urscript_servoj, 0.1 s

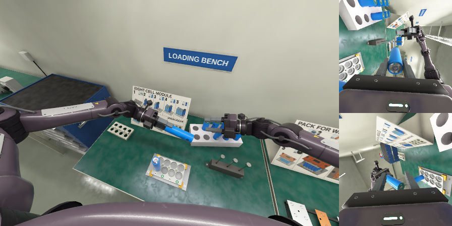R joints 65 83 -90 114 -13 34 -23, 466 -166 284, 29 90 -34, -24 -28 -93, 52. L joints 83 53 -106 100 -17 52 -42, 435 22 293, -27 -93 -26, -17 -23 96, 39. Torso joints 880. Base. Camera 133 4 738, 66 3 -75, 5 -100 0
servoj([1.1292, 1.4460, -1.5668, 1.9881, -0.2233, 0.5918, -0.4077]) # right
rq_move(134) # right
servoj([1.4438, 0.9178, -1.8561, 1.7487, -0.2930, 0.9029, -0.7248]) # left
rq_move(164) # left
set_torso([0.880])
set_base([0.000, 0.000, 0.0000])

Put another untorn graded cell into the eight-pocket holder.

servoj([1.2148, 1.3725, -1.5254, 1.9582, -0.4879, 0.3959, -0.3166]) # right
servoj([1.6171, 0.8302, -1.9757, 1.7605, -0.4683, 0.8349, -0.8633]) # left
rq_move(187) # left
set_base([0.000, 0.000, 0.0001])
